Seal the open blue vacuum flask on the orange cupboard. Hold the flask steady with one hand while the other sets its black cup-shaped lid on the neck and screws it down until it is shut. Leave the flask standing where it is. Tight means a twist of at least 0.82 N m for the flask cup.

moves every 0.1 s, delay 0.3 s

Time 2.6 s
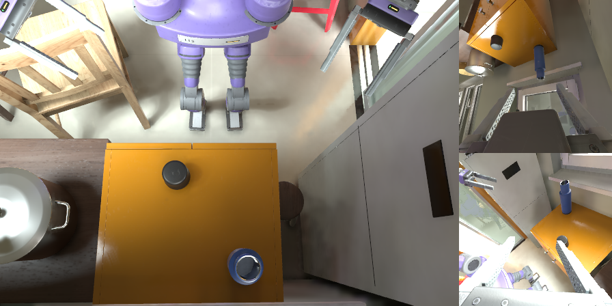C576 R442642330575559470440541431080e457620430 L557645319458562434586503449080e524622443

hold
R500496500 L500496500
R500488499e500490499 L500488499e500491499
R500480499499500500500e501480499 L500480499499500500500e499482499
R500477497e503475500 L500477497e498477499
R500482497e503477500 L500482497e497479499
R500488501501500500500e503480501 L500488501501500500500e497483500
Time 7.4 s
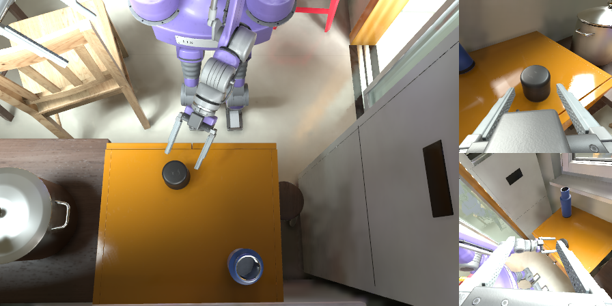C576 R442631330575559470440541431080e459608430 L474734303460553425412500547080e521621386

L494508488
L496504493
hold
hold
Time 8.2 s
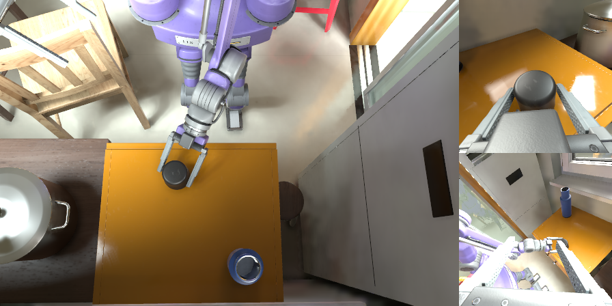C576 R442631330575559470440541431080e459608430 L469740293460553425412500547080e516628377

L501500500500500500490
L500500500500500500490
hold
hold
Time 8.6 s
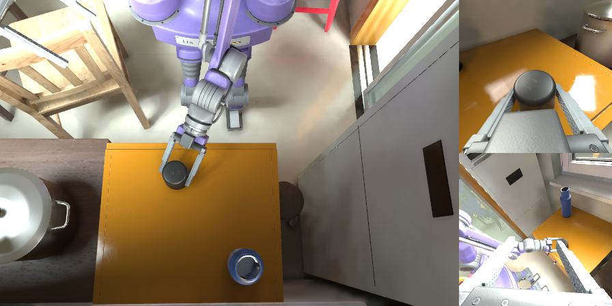C576 R442631330575559470440541431080e459608430 L469740293460553425412500547071e516628377

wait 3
R497511492499501500500 L501489499
R494523483497502501500 L502476497500498500500
R492535474495502501500 L506464493500493500500
R491545467493503501500 L511455486500487500500
R492550463492504502500 L518453478499481500500
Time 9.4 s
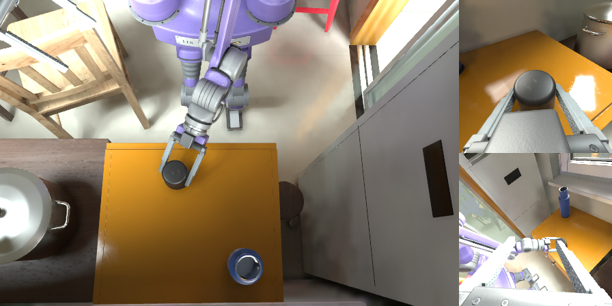C576 R442633329575559469440540431080e458608429 L469739293460553425412500547071e517627378

R494550461492504502500 L524455472499477500500
R498550460492504501500 L527457468499474500500
R501550460491504501500 L528458467499472500500
R506549461491503502500 L527458468499471500500
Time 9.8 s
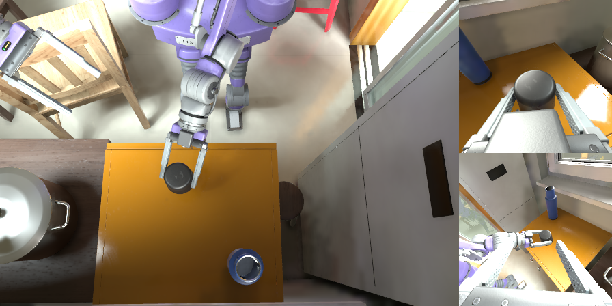C576 R438654314572557459436531430080e454608424 L475718285478554419403500526071e524617393

R510548461491503502500 L527458469499470500500
R516547461492502501500 L527459469499470500500
R520546462492502500500 L527460469499470499500
R526543463492502500500 L527460470499471499500
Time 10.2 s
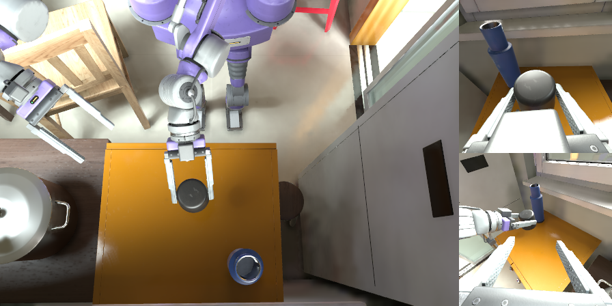C576 R439676296569552449432521430080e447609413 L486700271513554417401500485071e525615397

R531541464492501500500 L525462472499473500500
R536537466492500499500 L521468478499479500500
R540535468492500499500 L515477483499486499500
R544532470493500499500 L510485490499492499500
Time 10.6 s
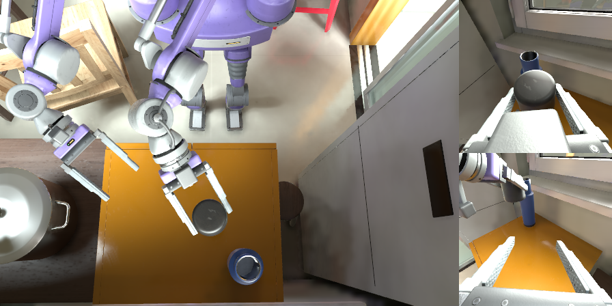C576 R448696279567545441430512429080e441614397 L498682258548554431418500443071e520620389

R547530472494499499500 L506492495500495500500
R550527474494499498500 L502497498500498500500
R551525475495499498500 L500499499
R552522477495499498500
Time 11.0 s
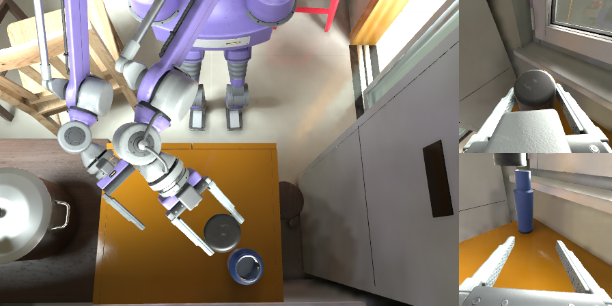C576 R464709266568537437431506428080e441624380 L503673252560553440430500429071e516627379

R550519480496499498500
R539514486497499498500
R526508491498499499500
R515504495
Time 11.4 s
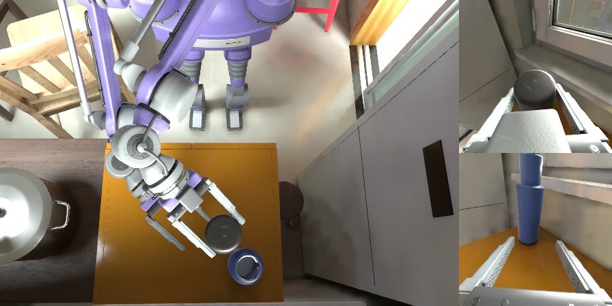C576 R489721253571529435432501426080e447635366 L504672251561553442431500428071e516628378

R507502498
R503501499
hold
hold
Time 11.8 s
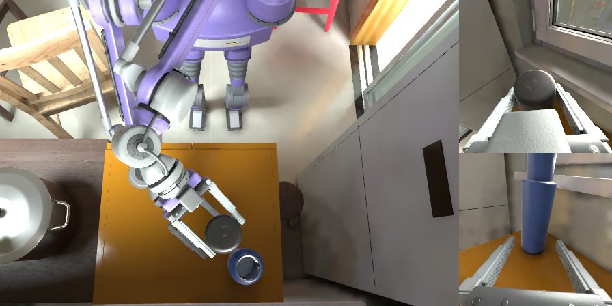C576 R499725249572527436433500426080e452641360 L504672251561553442431500428071e516628378

hold
R507503494 L505500493500498500500
R516506487 L512501485500496500500
R522509481 L518502478500494500500
R523509479 L521502474500492500500
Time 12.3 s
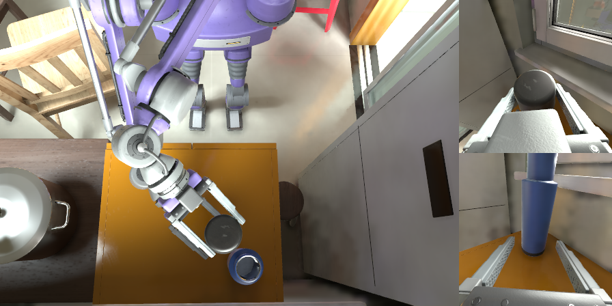C576 R500725249572527436433500426080e453641360 L504672251561553441431500428071e516628378

R522508482 L520502475500492500500
R518507485 L518501478500494499500
R517507486 L513500485499496499500
R516506487 L509500491499497500500
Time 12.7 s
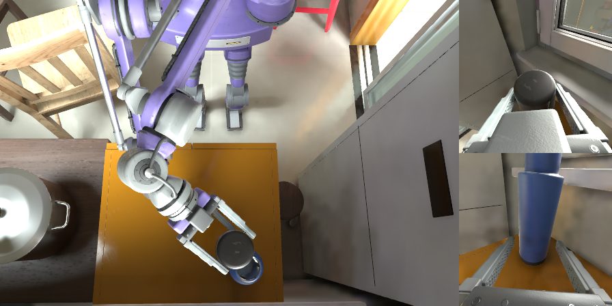C576 R508728242572527436433500426080e457647356 L510673242566554447438500422071e514636369

R514505489 L504500495
R510504491 L502500497500499500500
R505502495
R502501498
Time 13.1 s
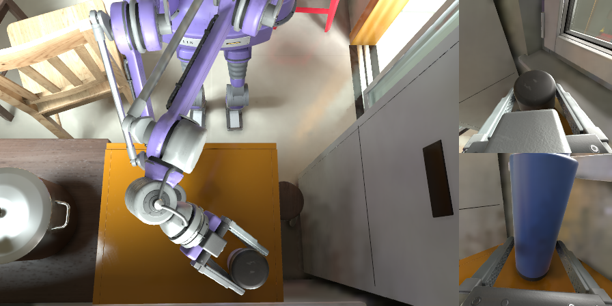C576 R516731235572527436433500426080e460654353 L516673235570553452444500417071e513648360

hold
R500500501499500500460 L500500500
R500500500500500500460
R500500500500500499460
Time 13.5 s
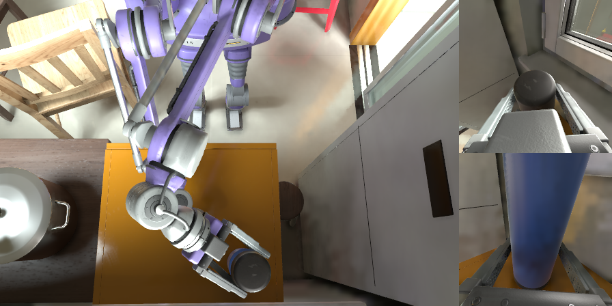C576 R518732232572527436433500426080e462656351 L517673234570553453445500417071e512650359

R500500500500500500490
R500500500500500500490
R500500500500500500490
hold
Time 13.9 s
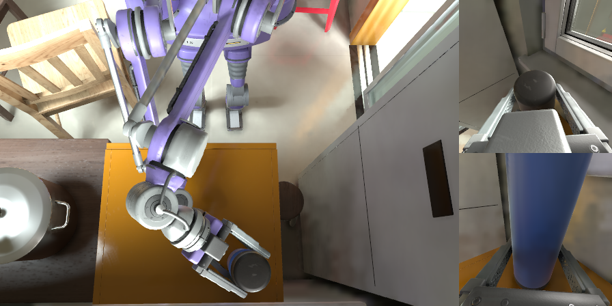C576 R518732232572526435433500426074e462656351 L517673234570553453445500417071e512650359

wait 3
L500503501
L499507502
L499508501
L500507500
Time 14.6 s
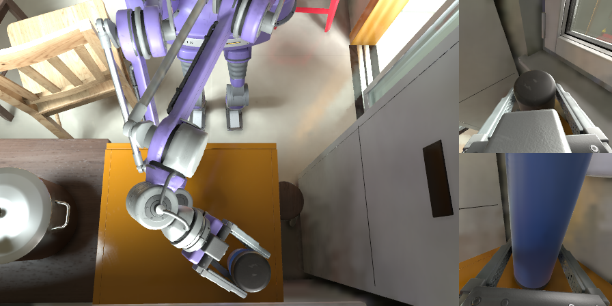C576 R518732232572526435433500426074e462656351 L517673234570553453445500417071e512650359

L500507500
L500507500
L500504500
hold
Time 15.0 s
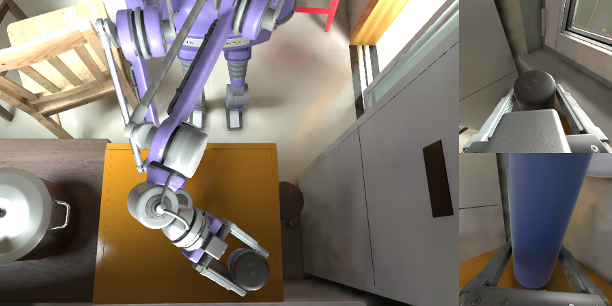C576 R518732232572526435433500426074e462656351 L517676235570553453445500417071e513648360

hold
L500508500
L500517500
L500520500
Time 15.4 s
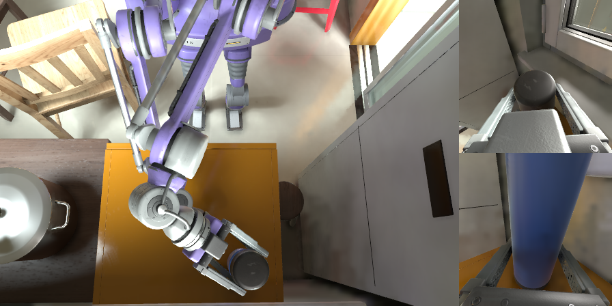C576 R518732232572526435433500426074e462656351 L517678235570553453445500417071e513648360

L500520500
L500518500
L500514500500502500500
L499508498500513500500
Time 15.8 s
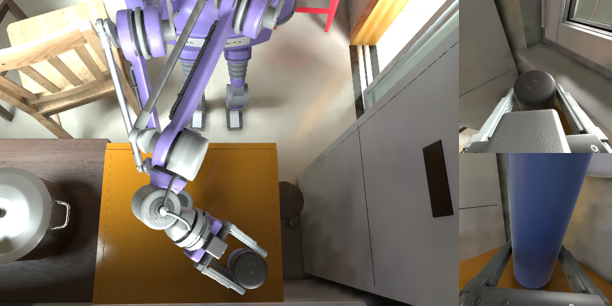C576 R518732232572526435433500426074e462656351 L517683235570553453444500417071e513648360

L499503497501525500500
L498502497501537501500
L497503497501544501500
L496503498501542500500
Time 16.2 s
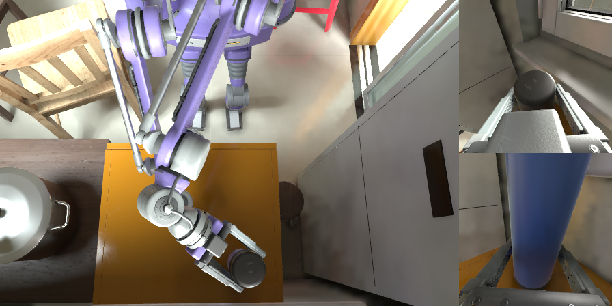C576 R518732232572526435433500426074e462656351 L517690234567553447438500422071e515643363

L496503498501535500500
L496502498501528500500
R500500500 L497502499501524500500
L498502499501520500500
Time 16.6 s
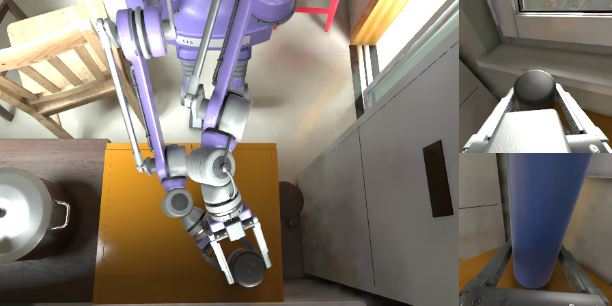C576 R518732232571526435433499426074e462657351 L515690234531553421407499463071e527625378

L498502499501518500500
L498502499501518500500
L498502499501518500500
L498502499501520499500
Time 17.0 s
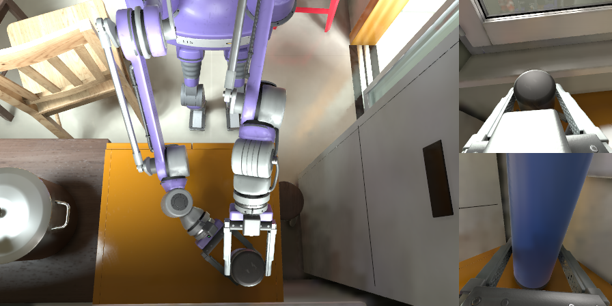C576 R518732233571527435433499426074e462656351 L514690234495553415400500506071e533621382

L497503499501523499500
L497503500501530499500
L496503501501536499500
L495503501501542499500
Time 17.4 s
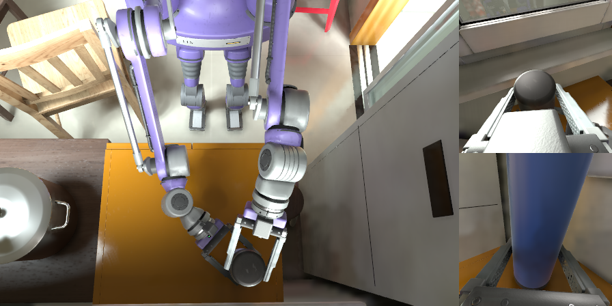C576 R518732233571527435433499426074e462656351 L513690234472553420406500533071e537622380

L495502502501546499500
L497502502500541500500
L498502503500531500500
L498502503499518500500
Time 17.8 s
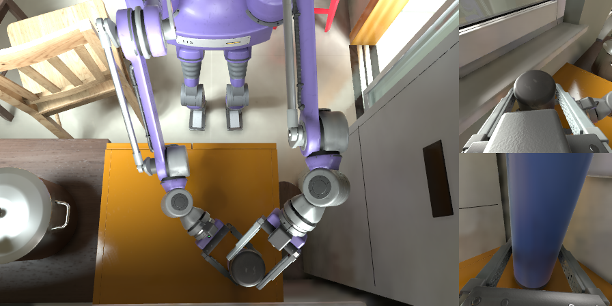C576 R518732233572527435433500426074e462656351 L512690234436553444434500575071e544631369

hold
hold
hold
L500500499500500500500
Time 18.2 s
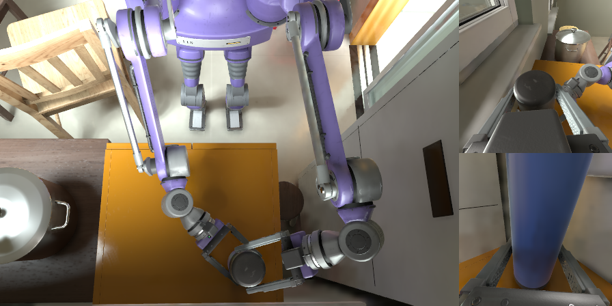C576 R519732233572527435433500426073e462656351 L512690235418553478474500597071e549654352

hold
L500500500
hold
L500500500500500500510
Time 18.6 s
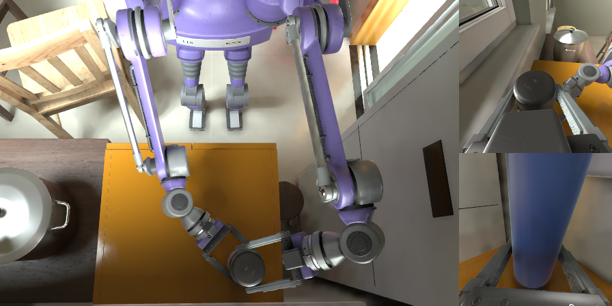C576 R519732232572527435433500426073e462656351 L512690235418553479475500597071e549654352

hold
hold
hold
hold
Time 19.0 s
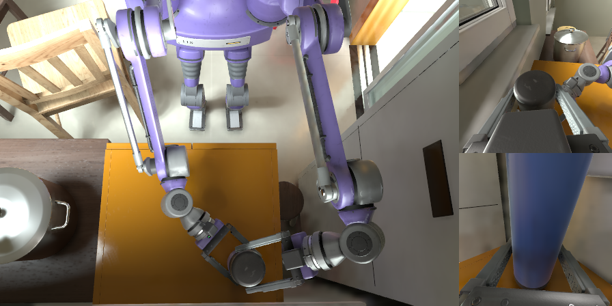C576 R518732232572527435433499426073e462656351 L512690235418553479475500597071e549654352

L499501498500490499500
L499502497500476499500
L500501498500464499500
L502500497500455499500
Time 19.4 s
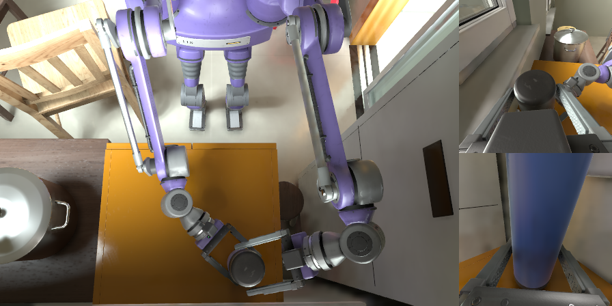C576 R518732232572526435433500426073e462656351 L512690235418553479475500597080e549654352

L504500497500455500500
L505500498500460500500
L504499498500467500500
L503498498500474500500
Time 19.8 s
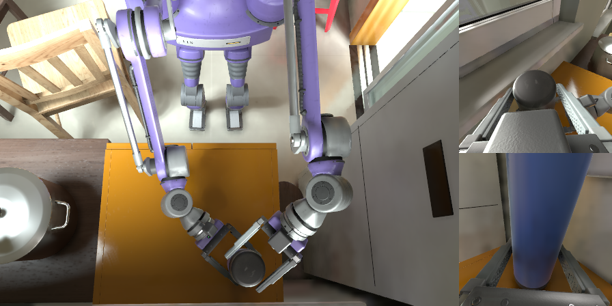C576 R518732232572526435433500426073e462656351 L512691234444554437425500566080e543630370

L502499499500478500500
L502500499500480500500
L502500499500481500500
L503500499500481500500
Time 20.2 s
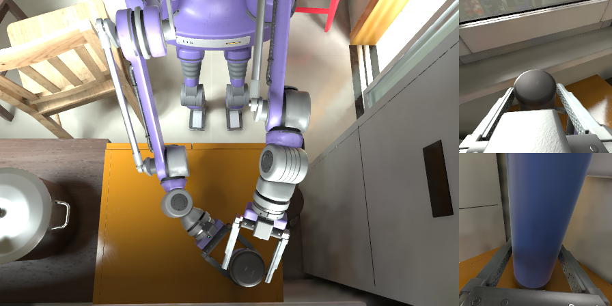C576 R518732233572526435433500426073e462656351 L513690233474553420405500530080e537622380

L503501500501479500500
L503500500501476500500
L504500500500469499500
L505500501500461499500
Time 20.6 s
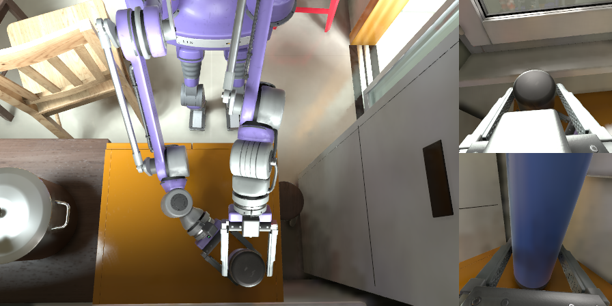C576 R518732232572526435433500426073e462656351 L514690233501554416400499498080e532622381

L505498501499460499500
L504498502499465500460
L502500502499477500460
L501501502500490500460
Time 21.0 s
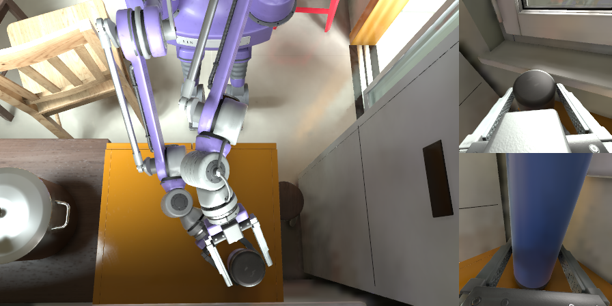C576 R518732233572526435433500426073e462656351 L515690233535554424409500458080e524627375

L501501501500498500490
L501501500500500500490
L500501499500510500490
L498501498500523500500
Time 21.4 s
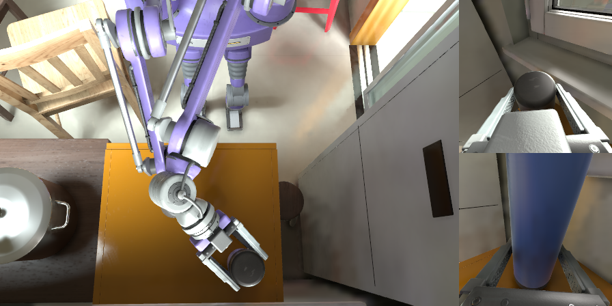C576 R518732233572526436433500425073e461656351 L516690234560553440430500429073e517638366

L498502498500534500500
L496502498501540500500
L496502499501538499500
L496502499500531499500
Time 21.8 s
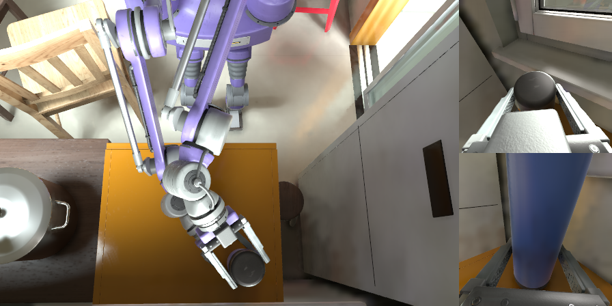C576 R518732232572526435433499426073e462656351 L516690234545553428415499447073e521632371

L497502499500525500500
L498502499500521500500
L498502499500519500500
L498502500500519499500
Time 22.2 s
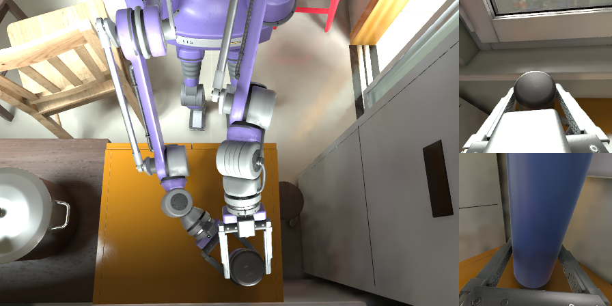C576 R518732233572526435433499426073e461656351 L514690233507553416400500491073e531622381

L498502500500520499500
L498502500501522500500
L498503500501527499500
L497502501500533499500
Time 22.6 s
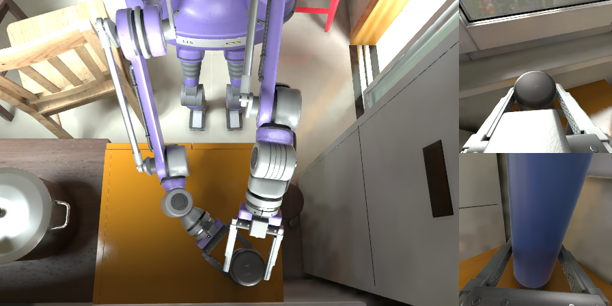C576 R518732233571526435433499426073e462656351 L514690233482553417402500521073e535622381

L496502501500540500500
L496502502500546500500
L497501503499544500500
L498501503499537500500
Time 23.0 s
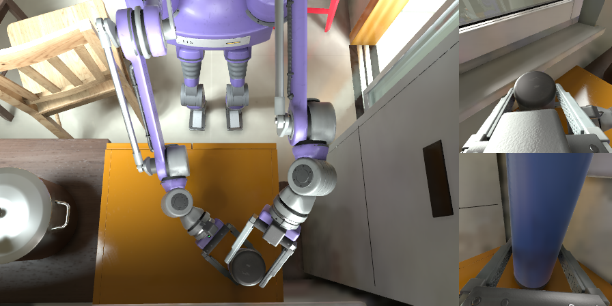C576 R518732233571527435433499426073e462656351 L512690234447554434422500563073e540625376

L498501503499525500500
L499501502499511500500
L499501501499503500500
hold
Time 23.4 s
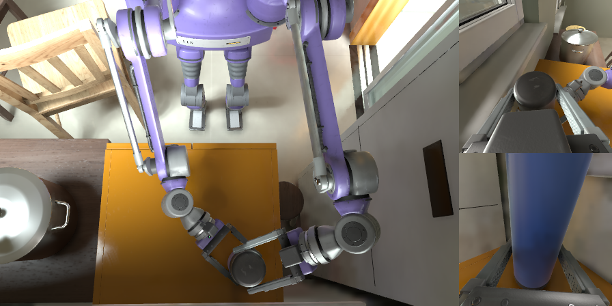C576 R519732232571527435433500426073e462656351 L511690235419554475470499595073e548647356

hold
L500501500500501500510
hold
hold
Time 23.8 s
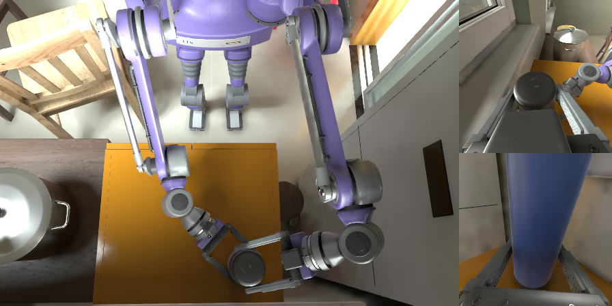C576 R518732232571526435433499426073e462656351 L511690236418554479475500597073e549655352

hold
L500500499500493500500
L500500497500482500500
L500500497500471500500
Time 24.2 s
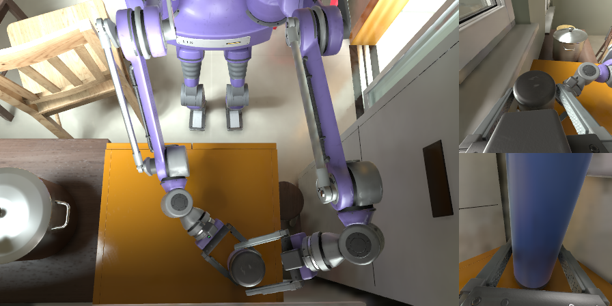C576 R518732232572526435433500426073e462656351 L511690236418554480476500597080e549655351

L501500497500461499500
L503500498500457499500
L504500498500459500500
L504500498500464500500
